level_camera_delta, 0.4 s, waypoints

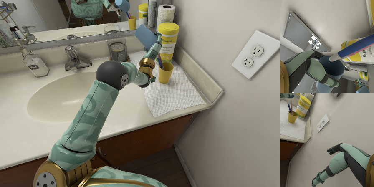R 362 184 59, 0 100 0, 47 0 88, 81, tips 13 -10 103, 18 89 104, 3 90 105. L 49 278 531, -19 2 98, -64 76 -14, 65, tips 12 0 105, 17 -78 106, 3 -77 105. Camera 1294, 0 77 63, 100 0 0

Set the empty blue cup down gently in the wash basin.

R500500500500500500500 L457477505479506466485t502489501i500506500m500505499
